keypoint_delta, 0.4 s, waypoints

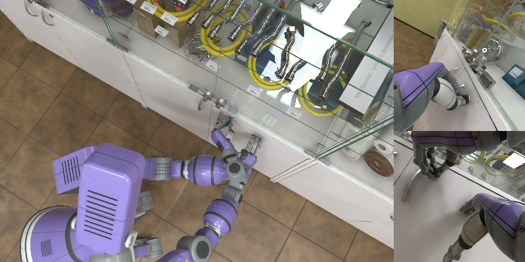R 215 1474 294, 24 65 72, 38 -75 55, 96, tips 15 -12 123, 21 106 124, 4 106 125, -12 106 121. L 126 1367 379, 38 42 82, 90 2 -43, 0, tips 14 -37 124, 20 -51 125, 4 -52 125, -13 -48 121. Camera 1678, 0 97 24, 100 0 0

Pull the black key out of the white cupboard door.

R502497506496502496497506499t500500500i500500500m497517495r500500500 L493502505496500503496500502t506460478i499519489m501511493r500499500
